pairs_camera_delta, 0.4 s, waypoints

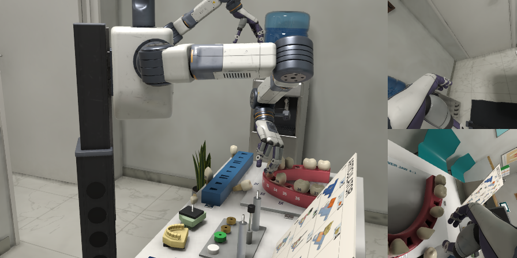R 218 115 1197, -31 94 12, 41 25 -88, 36, tips 15 21 124, 24 72 125, 6 73 125, -10 40 66, -22 39 60. L 232 -377 1654, -2 96 27, -98 4 -21, 96, tips 15 12 123, 21 -106 124, 4 -106 125, -13 -107 122, -28 -104 102. Base. Camera 534, 2 -96 -27

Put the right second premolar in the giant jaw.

R: position x=-37 y=+18 z=+28 rotation rx=-0.4 ry=+32.0 rz=+8.9 grip=+1 thumb thumb_x=+0 thumb_y=+0 thumb_z=+0 index index_x=+0 index_y=+0 index_z=+0 middle middle_x=+0 middle_y=+0 middle_z=+0 ring ring_x=+0 ring_y=+0 ring_z=+0 little little_x=+0 little_y=+0 little_z=+0 | L: position x=+0 y=+0 z=+0 | base forward=+0 left=+0 turn_left=+0.0
